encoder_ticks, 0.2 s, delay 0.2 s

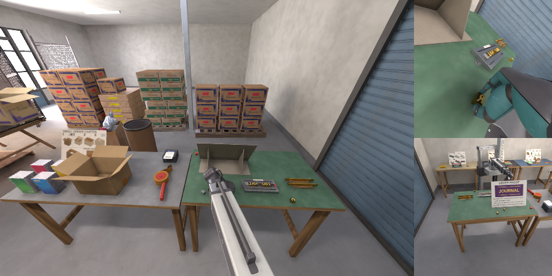R joints 3 84 41 -37 -86 95, 573 -140 25, 0 0 -100, -9 -100 0, 13, tips 15 25 122, 15 70 123, 7 36 87, -9 31 78, -18 32 70. Torso joints 582. Base. Camera 41 146 786, 83 -23 -51, -27 -96 0
2083,3000,41,1624,1070,3133,13,15,25,122,15,70,123,7,36,87,-9,31,78,-18,32,70,582,0,0,2048

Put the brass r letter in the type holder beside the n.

2083,3000,41,1624,1070,3133,4,15,31,122,16,62,122,6,36,87,-9,32,77,-18,32,71,582,0,0,2048
